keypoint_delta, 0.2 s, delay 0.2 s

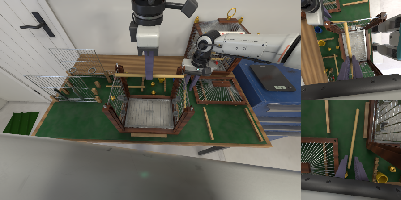R 206 473 387, 0 100 0, -99 0 16, 23. L -3 276 287, 0 100 0, -3 0 -100, 11. Base. Head 7 57. Camera 1350, 0 84 54, 100 0 0

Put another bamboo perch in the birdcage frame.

R500516501 L500517500500500510500500489 B500500500 E500500
